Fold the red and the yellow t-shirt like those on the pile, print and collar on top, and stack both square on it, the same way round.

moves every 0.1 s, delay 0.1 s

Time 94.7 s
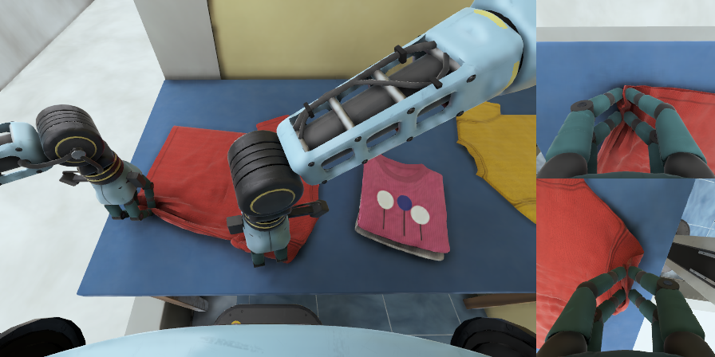C556 R498602283500600500518500402000t518494632i519509633m481510633r481494633e565513295 L429613308500600500501500600000t519506632i519490632m481489631r481504631e374544257 E500556

R503495492500509500500
hold
R501498497500503500500
hold
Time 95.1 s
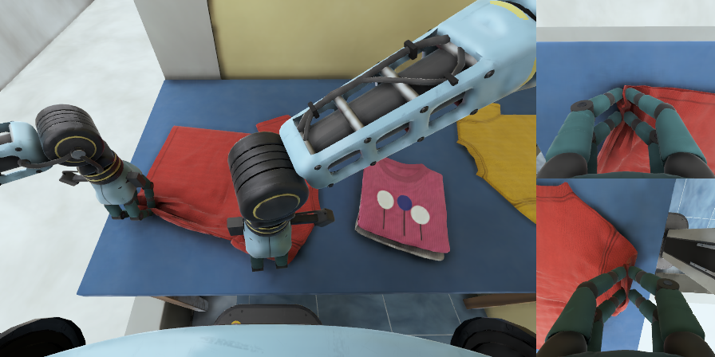C556 R498601281500600500509500400000t518494632i519509633m481510633r481494633e565511293 L429613308500600500501500600000t519506632i519490632m481489631r481504631e374544257 E500556

hold
hold
R501498499 L500499498
R502497499 L500497496
R502496499 L500496494500501500500
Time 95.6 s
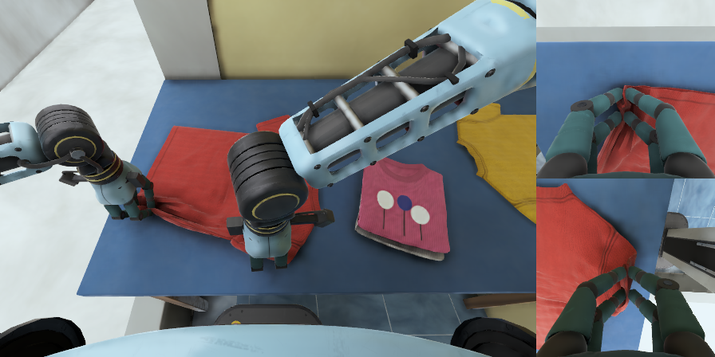C556 R498600281500600500508500400000t518495632i519509633m481510633r481494633e565511293 L429613308500600500501500600000t519506632i519490632m481489631r481504631e374545257 E500556

R502495499 L500495493
R502494499 L499494492
R502494499 L499494492500501500500
R503494500 L499495490500502500500
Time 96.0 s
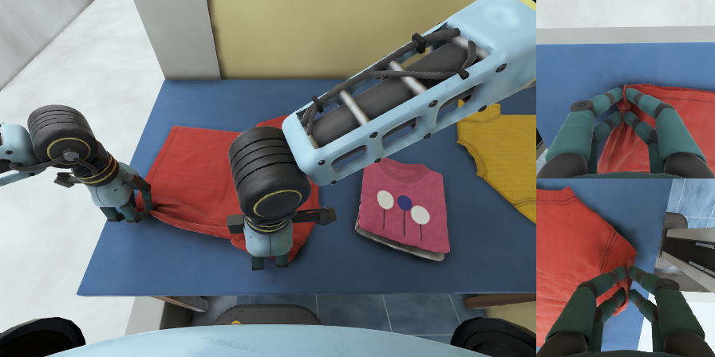C556 R498598281500600500508500400000t518495632i519509633m481510633r481494633e566510293 L428612306500600500502500600000t519506632i519490632m481489631r481504631e373545254 E500556

R503493500 L500495489
R503492501 L500496488500502501500
R502492501 L500497488500502501500t500471480
R502493502500499501500 L500497488500502500500
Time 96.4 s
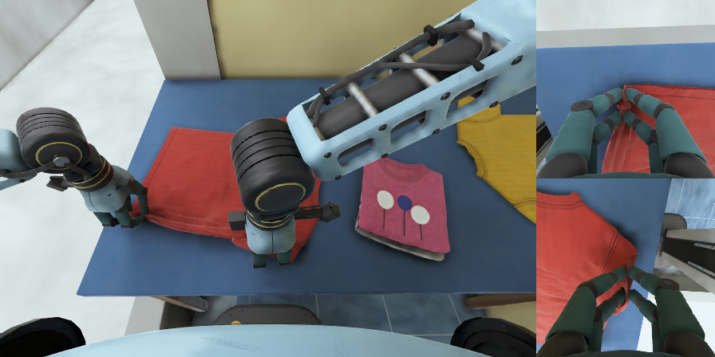C556 R499596282500600500508500400000t518495632i519509633m481510633r481494633e568510292 L428610303500600500504500600000t519506632i519490632m481489631r481504631e372546251 E500556

R502493503 L500498488500502500500
R502494503501498500500 L500498488
R502494504501498500500 L501498489500501500500
R502495503 L501499490500501500500
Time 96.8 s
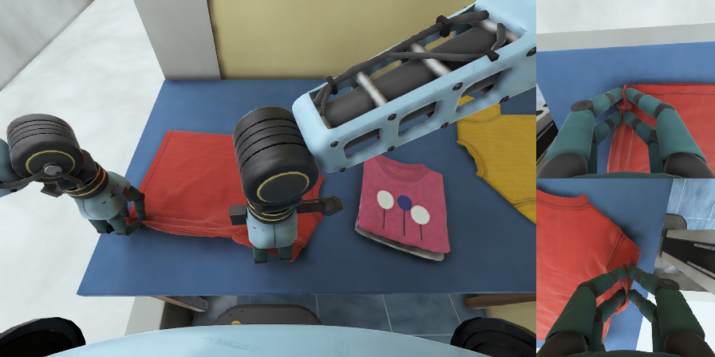C556 R499594283500600500510500400000t518495632i519509633m481510633r481494633e570510292 L427610299500600500506500600000t519506632i519490632m481489631r481504631e372548248 E500556

R502496503500498500500 L501499491500501500500
hold
hold
hold
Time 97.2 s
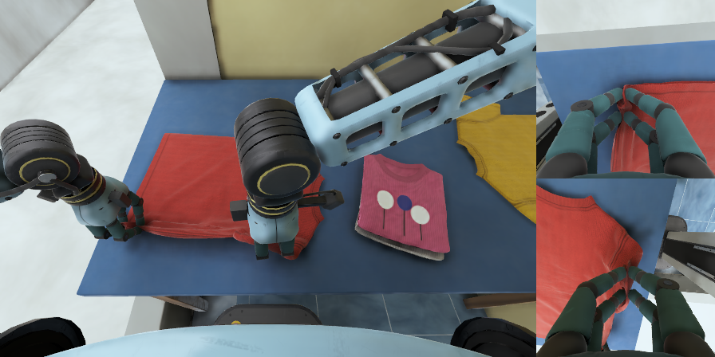C556 R500593284500600500512500401000t518495632i519509633m481510633r481494633e571510292 L428610297500600500507500600000t519506632i519490632m481489631r481504631e371549245 E500556

hold
R501499499
hold
R501497501 L501498499499501500500
R501495504e502498498 L501497500
R501493507499499500500e504499499 L500496501498501500500
R502492510e505500499 L500495502497500500500
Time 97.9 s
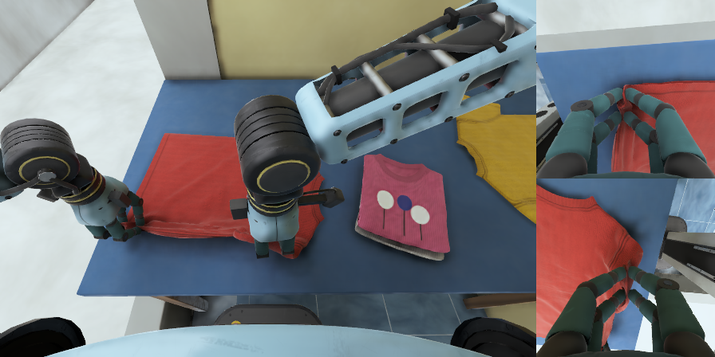C556 R500592285500600500512500401000t518495632i519509633m481510633r481494633e571510292 L428609297500600499508501600000t519506632i519490632m481489631r481504631e371549245 E500556

R502491511499499500500 L501495503496500500500
R502492513499499500500 L501495504495500500500
R502492514498498500500 L501495504495500500500
R502494516498498500500 L501495505494500500500
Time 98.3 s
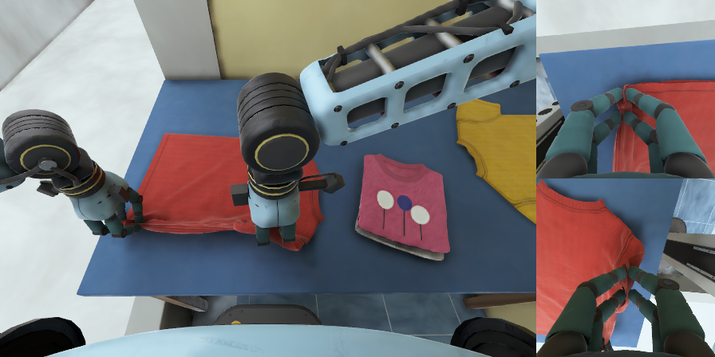C556 R500590288500600499513499401000t518495632i519510633m481510633r481494633e573510292 L427608298500600495508505600000t519506632i519490632m481489631r481504631e372547248 E500556

R502495517498498500500 L500496506494500501500
R502497519498498501500 L501497506493500501500e505487518
R503500520497497501500 L501498507492501500500
R503503522497497501500 L501499508491500500500
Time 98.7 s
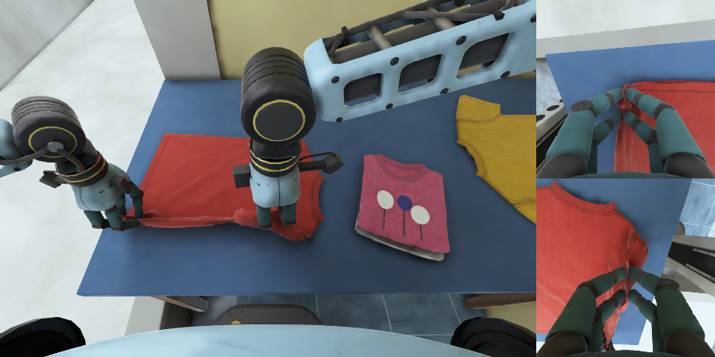C556 R501588294500600496515496401000t518495632i519510633m481510633r481494633e574513293 L427607299500599488508512599000t519506632i519490632m481489631r481504631e373545253 E500556

R504506524496496500500e500510506 L501500509489500500500
R504509525496496500500 L501500509489500500500
R504512524496496500500 L501500509488500500500
R503513523496497501500 L501501509489500500500
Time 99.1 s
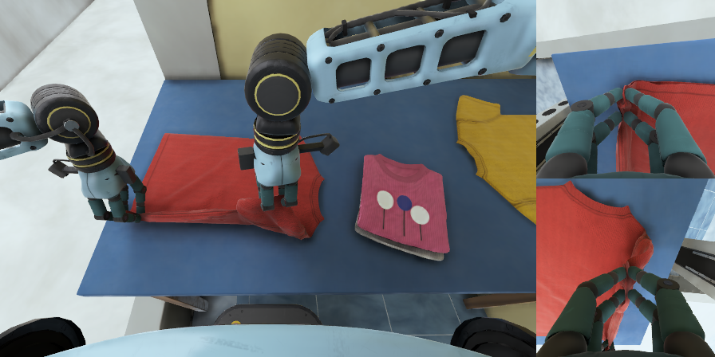C556 R501590302500600491520491402000t518495632i519510633m481510633r481494633e575516295 L427607302500597476508524597000t519505631i519490632m481489631r481504631e376541261 E500556

R503514520496497501500 L501501508489500500500
R503515518496497501500 L502502508489500500500
R502516515496497500500 L502502507490500501500
R502517514496498500500 L501503507491500501500
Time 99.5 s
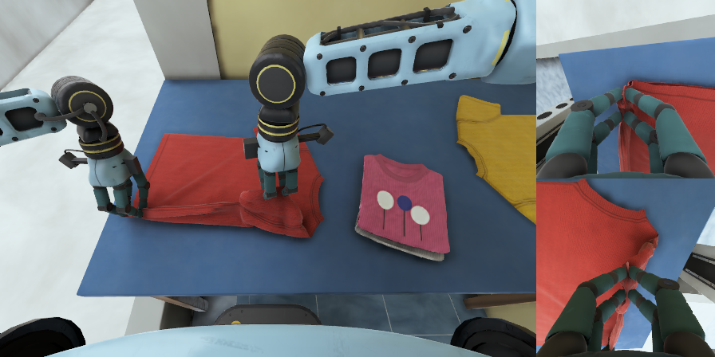C556 R502594309500599485523486404000t518495631i519510633m481510633r481494633e574522297 L428607305500593463508536593000t519505631i519490632m481489631r481504631e379539268 E500556

R502518512496498500500 L501503506492500500500
R502519511496498501500e495513506 L501504505492500500500
R502519509497498501500 L502504504493500500500
R501518507497498501500 L502504504493500500500
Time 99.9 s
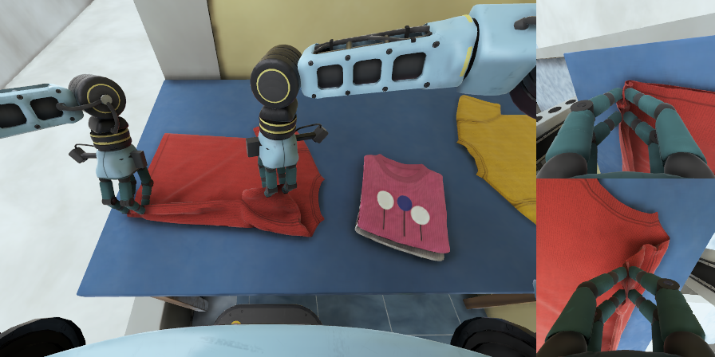C556 R502600313500598480526481405000t518495631i519510633m481510633r481494633e572527300 L428609307500589454508546588000t519505631i519490632m481489631r481504631e383539274 E500556

R501516505 L501504504494500500500
R501515504498499500500 L501504503495500500500
R501511503498499500500 L501503501496500500500
Rt501529480 L501501500
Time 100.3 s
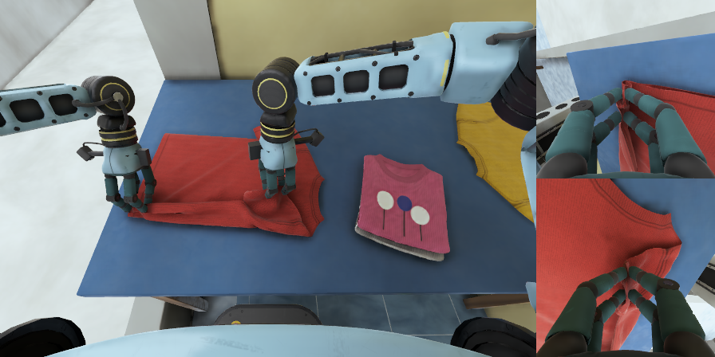C556 R503606316500597477528478406000t518496631i519510633m481510633r481494633e571530301 L428610308500585447508553585000t519505631i519490632m481489631r481504631e386539278 E500556

hold
hold
hold
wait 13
R501501501499500500500
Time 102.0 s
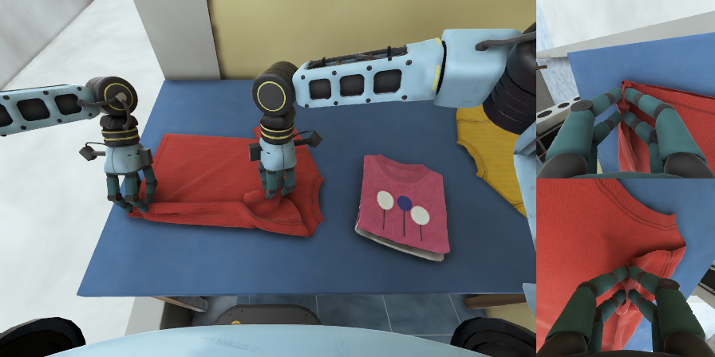C556 R503608316500597476529477407000t518496631i519510633m481510633r481494633e570532302 L428611309500584445508554584000t519505631i519490632m481489631r481504631e386540279 E500556

R502502503498500500500 L501500500499500501500
R502504506496500501500 L501500501
R502505508495500501500 L501500501498500501500
R502505509495500500500 L501500501
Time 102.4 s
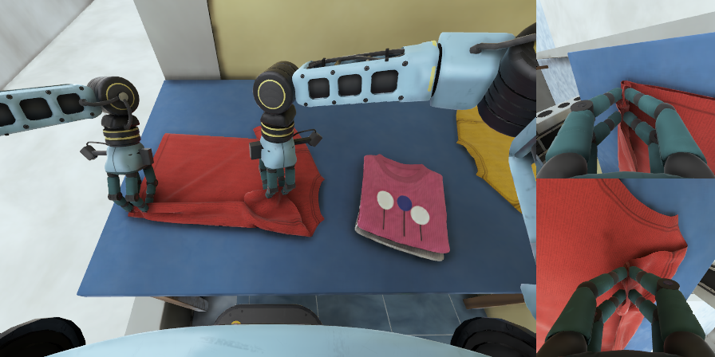C556 R503609318500596473529474408000t518496631i519510633m481510633r481494633e570533302 L428611309500583445508555583000t519505631i519490632m481489631r481504631e387540280 E500556

R502505509495500500500 L500499501498500500500
R502505508496500500500 L500499501
R502504506496500500500
R501503504498500500500 L501500500
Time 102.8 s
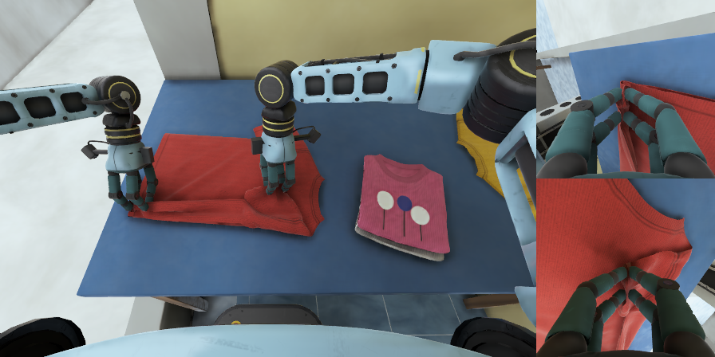C556 R503611321499594467529469409000t518496631i519510633m481510633r481494633e568537303 L428611310500582443507557582000t519505631i519490632m481489631r481504631e388540281 E500556

hold
R501500500
L501499499
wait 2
Rt500526483i500460469m500459469r500540468 Lt500475483i500539471m500537474r500466472
Rt500510492i500477485m500476485r500522485 Lt500490492i500523486m500521488r500483487
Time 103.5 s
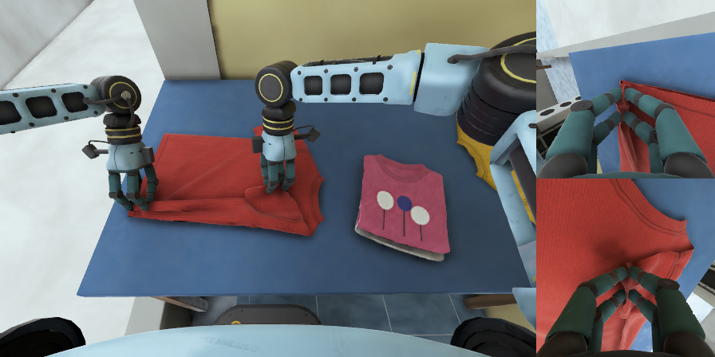C556 R503611322499594466528468410000t518496631i519510633m481510633r481494633e567538303 L428611310500582443508557582000t519505631i519490632m481489631r481504631e388540281 E500556

Rt500491498i500501496m500500496r500496496 Lt500508499i500500497m500500498r500507498
Rt500485500i500510498m500510498r500486498 Lt500514500i500490499m500491500r500516500
Rt501484501i500512499m500512499r500485499 Lt500515501i500487500m500488501r500517501
Rt500490501i500511501r500487500 Lt500510501m500490501r500513501
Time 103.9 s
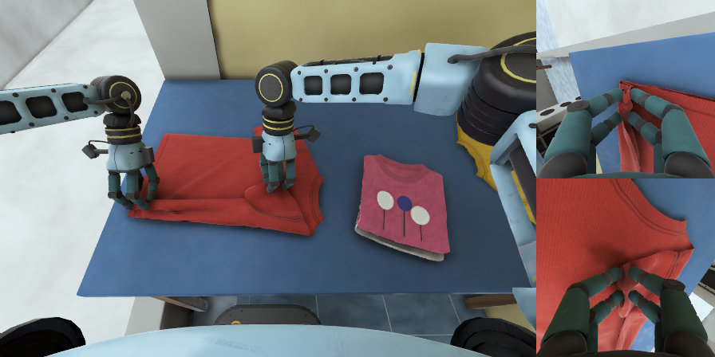C556 R503611322499594466528468410012t518485630i519514630m481514630r481487631e567538303 L428611310500582443508557582012t519515630i519487631m481486630r481513630e388540281 E500556

Rt500497501i500504501m500504501r500495501 Lt500503500i500495500m500496500r500505500
Rr500499500 Li500499500m500499500
Rt500501500 Li500502500m500501500r500499500
Rm500499500r500501500 L501499500t500496499i500508498m500507498r500493498
R501499500 Lt500492498i500513496m500513496r500487496
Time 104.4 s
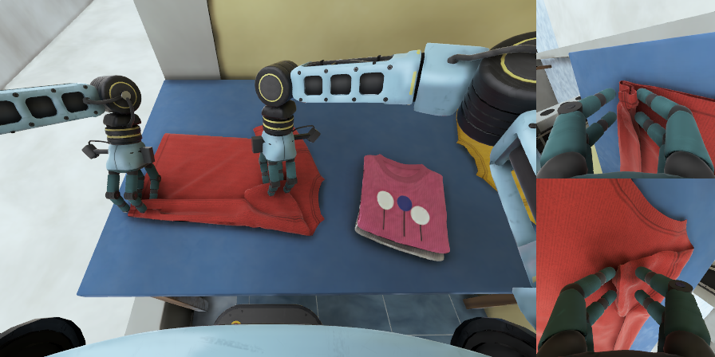C556 R503611322500594466528468410025t518479631i519520631m481521631r481479631e567538303 L428611310500582443508557582025t519521631i519479631m481480631r481521631e388540281 E500556

L501498500t500491497i500515495m500514495r500485495
R501498501 L501497501501500501500t500494499i500508498m500508498r500491498
R500498501501500500500 L501497502502500501500t500498500i500502500m500501500r500498500
R500497501 L501497502t500501501i500497502m500498502r500502502
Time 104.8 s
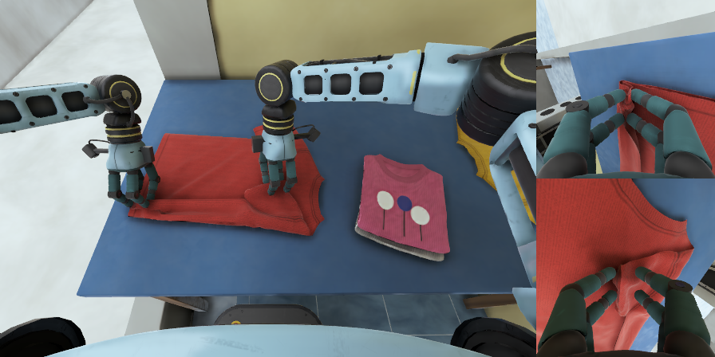C556 R503611322500594466528468410024t518480631i519520631m481520631r481480631e567538303 L428611310499582443507557582003t519512628i519493627m481492627r481508627e388540281 E500556

R501497501502500500500 L501496502503500500500t500501501m500498502r500503502
R501495503503500500500e498493499 L501494504504500500500t500502501i500496502m500497502r500503502
R501492505504502499500 L501492506506500500500r500503501
R501488507506503499500 L501489508508500500500t500501501m500498501r500502501
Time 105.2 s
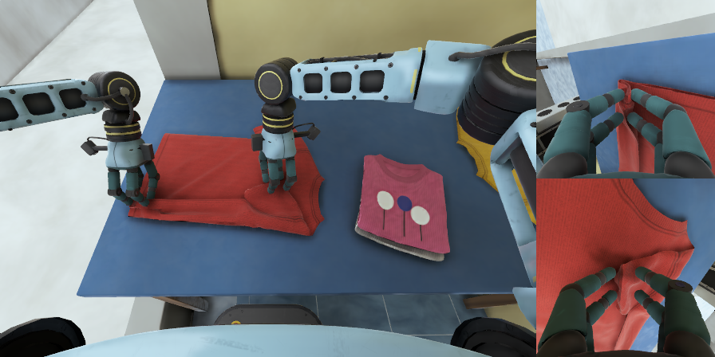C556 R503610323500595468528469409024t518480631i519520631m481520631r481480631e567537303 L428610311499584446507554584007t519513630i519490629m481489629r481511629e388539281 E500556

R502485509507505499500 L501487510511500500500i500498501m500498501r500502501
R502483511508505499500 L502486513512500500500t500506501i500491501m500492501r500508501
R502484514508506499500 L502487515513500500500m500492501
R502484517508507498500 L502487517513500500500
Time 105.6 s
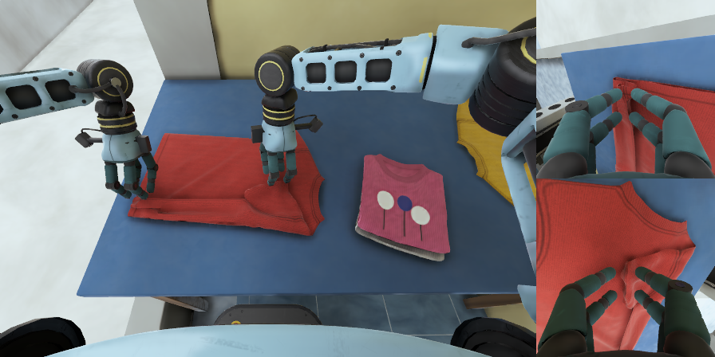C556 R503606326500597475524476406024t518480631i519520631m481520631r481480631e568533302 L428606315499589455507545589013t519515631i519487630m481486630r481514630e387537279 E500556

R502486521508508498500 L502488519513500500500
R502486525507508498500 L503488521513501500500
R503487528507509499500e492493499 L503489522513501500500e503492501
R503487529507509499500 L504490523513501500500
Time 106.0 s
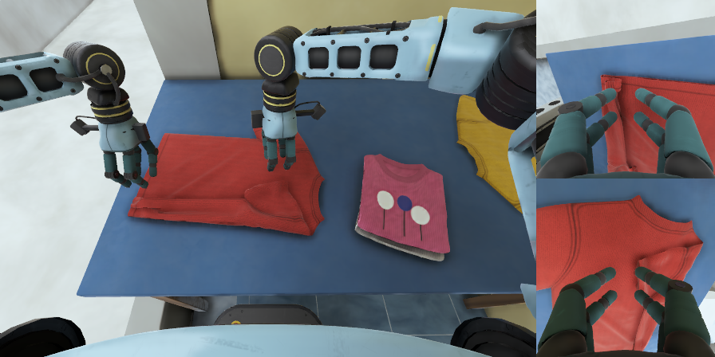C556 R504601333500599483515484403024t518480631i519520631m481520631r481480631e567530302 L429602322499595469508531595024t519520631i519480631m481480631r481520631e386536277 E500556

R503488529507509499500 L504490522512501500500
R503489527507509499500 L504491521511501500500
R503491525506508499500 L503492519510501500500
R502493520505506500500 L503494515508500499500
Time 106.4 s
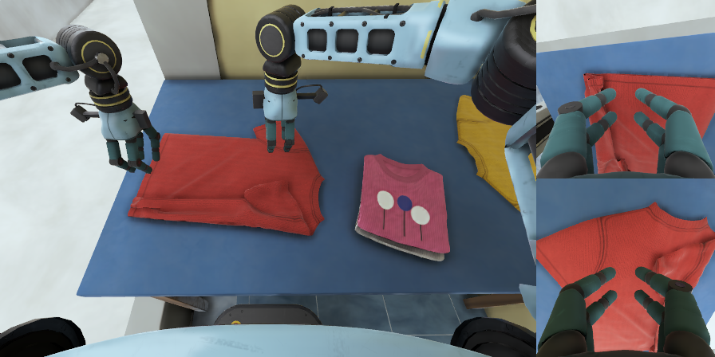C556 R504597343500600491505491401024t518480631i519520631m481520631r481480631e564528302 L430599330499598482509518598024t519520631i519480631m481480631r481520631e387533278 E500556

R502495512
L501498503503500500500
hold
L501499499
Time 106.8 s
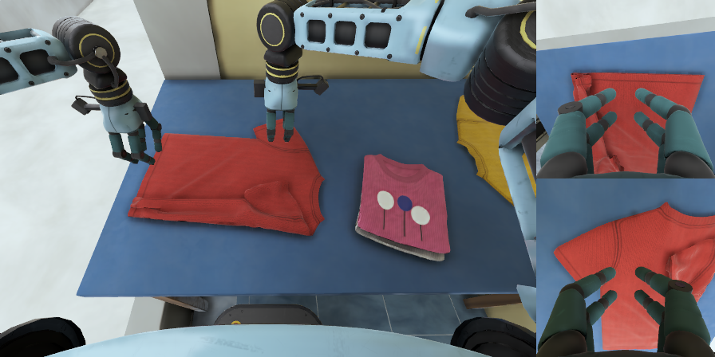C556 R505595349500600495500495400024t518480631i519520631m481520631r481480631e563529302 L430598334500599489509511599024t519520631i519480631m481480631r481520631e387533278 E500556

hold
B501500500
B508500500
B519500499
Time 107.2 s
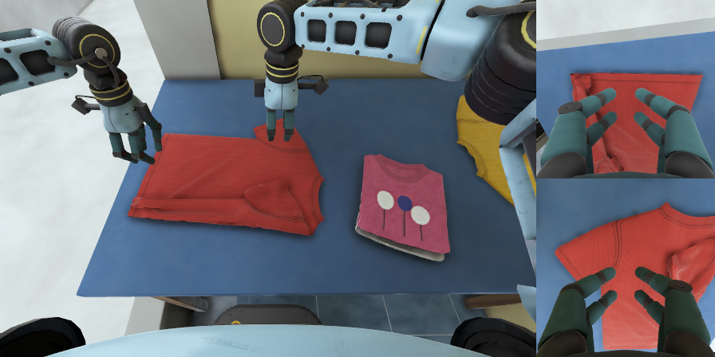C556 R505595349500600495500495400024t518480631i519520631m481520631r481480631e563529302 L430598334499599489509511599024t519520631i519480631m481480631r481520631e387533278 E500556

B527500498
B526500498
B517500499
hold
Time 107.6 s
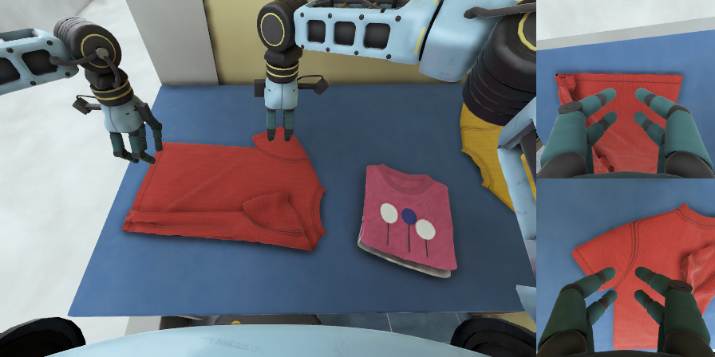C556 R505596349500600494500494400024t518480631i519520631m481520631r481480631e562529301 L430598334499599489509511599024t519520631i519480631m481480631r481520631e387533277 E500556

hold
hold
hold
hold
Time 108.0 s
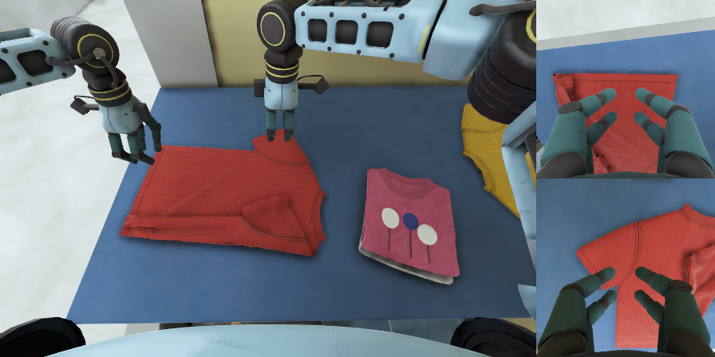C556 R505595349500600495500495400024t518480631i519520631m481520631r481480631e563528303 L430597334499599490509510599024t519520631i519480631m481480631r481520631e387533278 E500556

hold
hold
hold
hold
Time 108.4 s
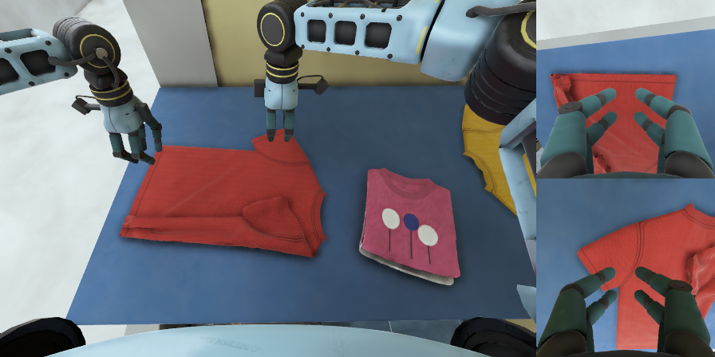C556 R505595349500600495500495400024t518480631i519520631m481520631r481480631e563528301 L430598334499599489509511599024t519520631i519480631m481480631r481520631e387533277 E500556

hold
R501500500t500499500i500501500m500501500r500499500 L501500500t500502500i500499500m500498500r500502500
R501501503501497500500t500498500i500502500m500502500r500498500 L501500504501500500500i500498500
R502502507501494500500 L501501508502500500500
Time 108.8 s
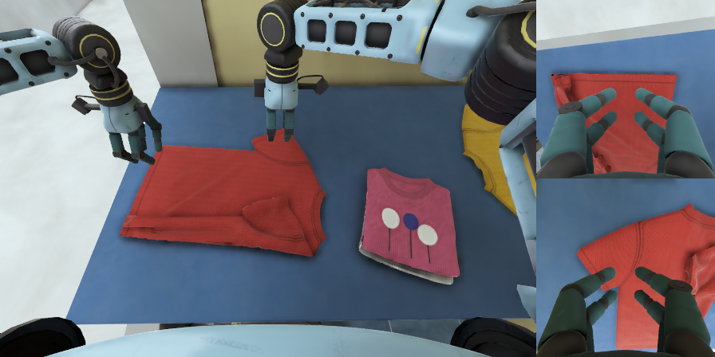C556 R505595349500600495500495400025t518480631i519520631m481520631r481480631e563529302 L430598334499599489509511599025t519520631i519480631m481480631r481520631e387533278 E500556

R502505511502491500500 L501503513504500500500
R502506514502489501500 L502505516504499500500
R502508515502488501500 L502506518505499500500
R502509516502487501500 L502507518505499500500
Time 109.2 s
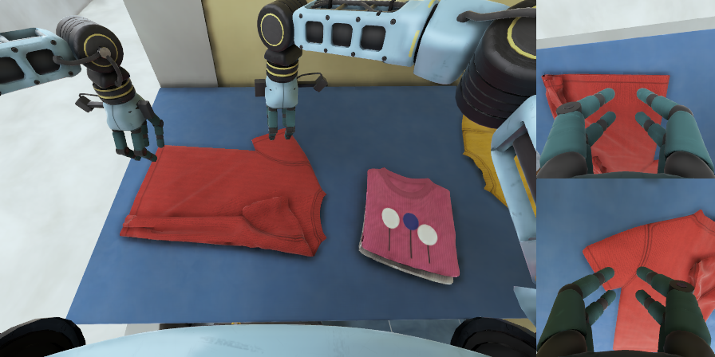C556 R505597352500600496508496400028t518478631i519522631m481522631r481478631e561531302 L430599338500600492509508599028t519522631i519478631m481478631r481522631e388533279 E500556

R502511516503487500500 L502508518505500500500
R502512516503487500500 L502509517504500500500
R502513514503488500500 L501510515504500500500
R502513512502489500500 L501510513
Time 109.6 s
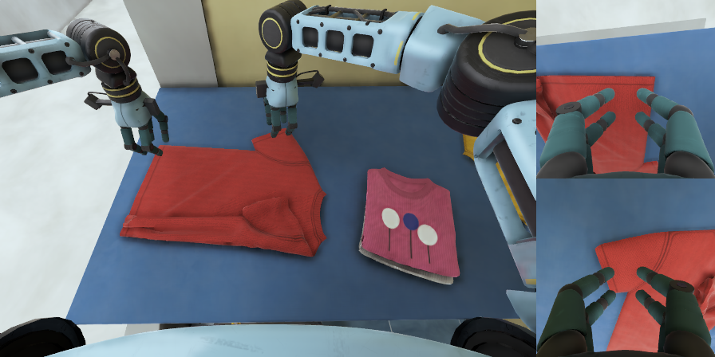C556 R505600358500600498523498403028t518478631i519522631m481522631r481478631e558535303 L431602344500600497508503600028t519522631i519478631m481478631r481522631e390534282 E500556

R502514509501491500500 L502511510
R502514507501492500500 L502511508502499500500
R502514505501494500500 L501512505
R501514504501495500500 L501512504
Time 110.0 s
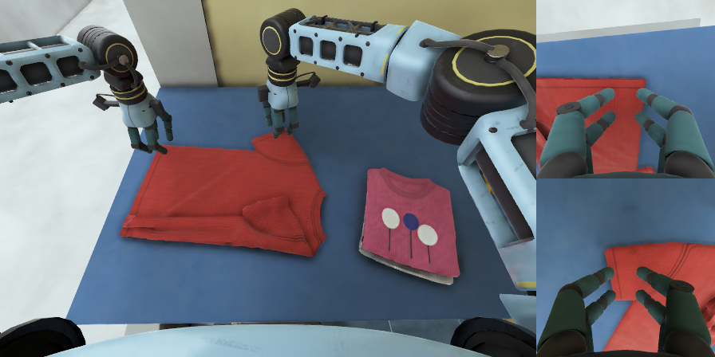C556 R506605362500600499534500406028t518478631i519522631m481522631r481478631e556539304 L431606349500600499508501600028t519522631i519478631m481478631r481522631e392536284 E500556

R501513503500496500500 L501512502
R501513501500497500500 L501511502
R502512500500498500500 L501510501
R502510500e495505500 L501509500
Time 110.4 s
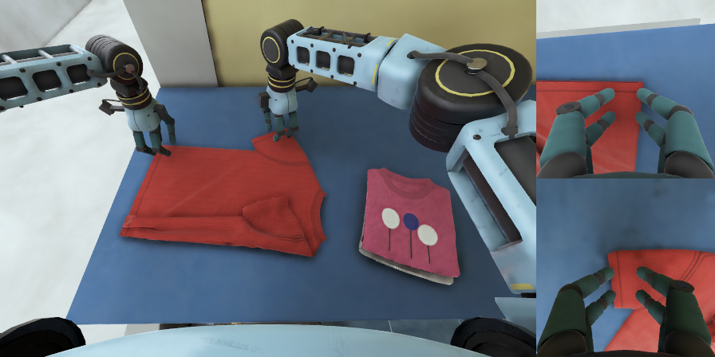C556 R506610363500600499539500408028t518478631i519522631m481522631r481478631e554542304 L431610350500600500508500600028t519522631i519478631m481478631r481522631e393537286 E500556

R501506499500499500500 L501506499
R501502499
L501500499
hold
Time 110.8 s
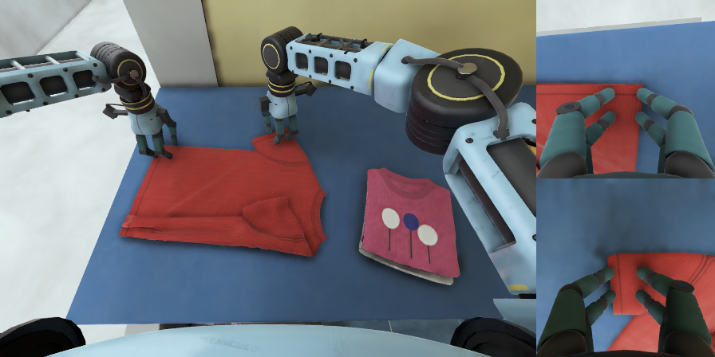C556 R506612364500600499540499408028t518478631i519522631m481522631r481478631e553543304 L431612350500600500508500600028t519522631i519478631m481478631r481522631e393538286 E500556

hold
R501501499 L501500499
R501503499 L501503499
R501505498 L501505499
R501506498 L501507499
R501506498 L501506499
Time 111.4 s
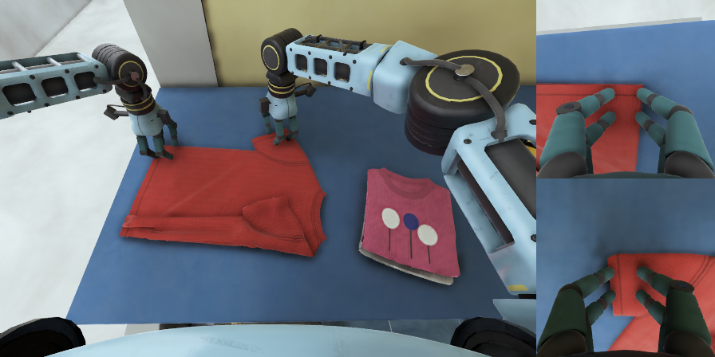C556 R506613364500600499540499409028t518478631i519522631m481522631r481478631e553543304 L431613350500600500507500600028t519522631i519478631m481478631r481522631e393539286 E500556

R501505499 L501505499
L501504499
R501504499 L501503500
R501503499500500500500 L501502500i500499501m500499501
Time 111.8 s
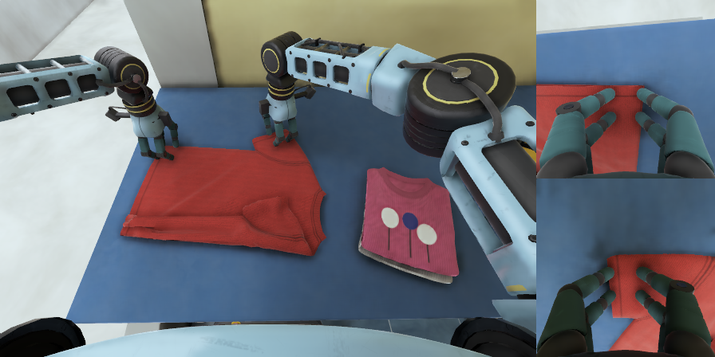C556 R506614364500600500540500409028t518478631i519522631m481522631r481478631e552544305 L431614351500600500508500600027t519522631i519479630m481479630r481522631e394539287 E500556

hold
R501502499
Li500499501m500499501
Rt500501501 Lt499500500
Li500499501
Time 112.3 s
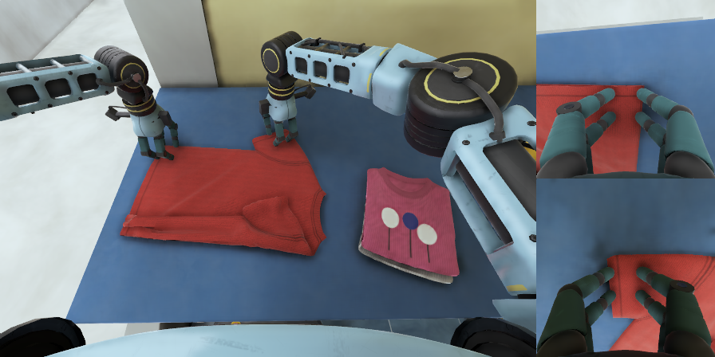C556 R506614364500600500540500409028t518478631i519522631m481522631r481478631e553544305 L431614351500600500508500600028t518522631i519478631m481478631r481522631e394539287 E500556

Rm500501500
hold
Rt500506500i500495500m500495500r500505500 Lt501495500i500505500m500504500r500496500
R502503498 L500502498m500505500
R502502496t500506500i500495500 L500502496i500505500r500496500
R503502495t500506500i500495500m500495500r500505500 L500502496t500495500i500505500m500505500r500496500
R503502495t500506500i500495500m500495500 L500501496t500495500i500505500m500505500r500496500
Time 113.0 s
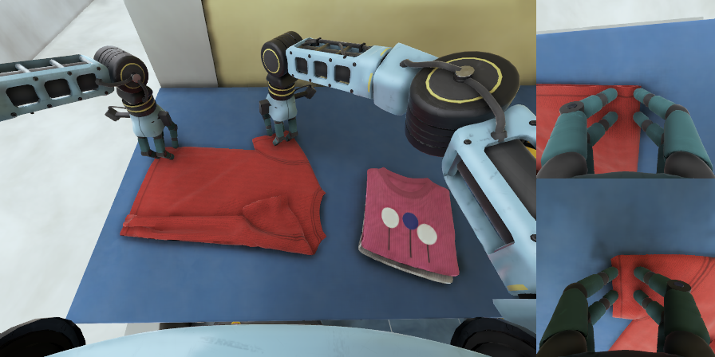C556 R506614364500600501540500409018t518483631i519518631m481518631r481482631e553544305 L431614351500600500508500600020t519518631i519482631m481482631r481519631e393539287 E500556

R503502495t500506500i500495500m500495500r500504500 L500501495t500495500r500496500
R503502495t500506500i500495500m500495500r500505500 L500502495t500495500i500504500m500504500r500496500
R503502495t500506500i500495500m500495500 L500502495t500495500i500504500m500504500r500496500
R503502495t500506500i500495500m500495500r500505500 L500502495t500495500i500504500m500504500r500496500
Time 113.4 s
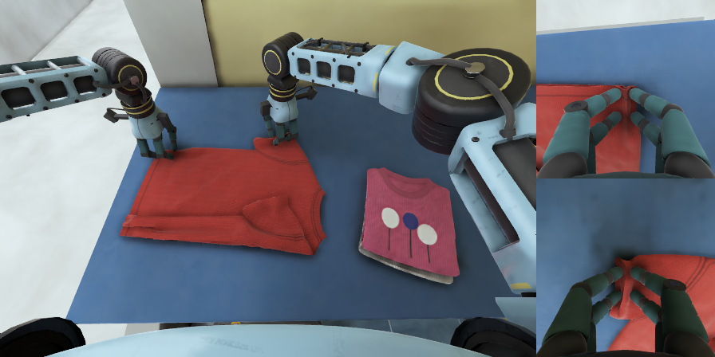C556 R507614362500600501540500409007t518490631i519513631m481513631r481487631e555543305 L431614349500600500507500600009t519512631i519487631m481487631r481514631e392539286 E500556

R503502495t500506500i500495500m500495500r500505500 L500501495t500495500m500504500r500496500
R503502495t500506500i500494500m500495500r500505500 L500502495t500495500i500503500m500504500r500496500
Rt500501499i500493499m500494500r500505500 Lt500495500i500504501m500504501r500496501
Ri500497499m500494500r500506500 Lt500499499r500501500
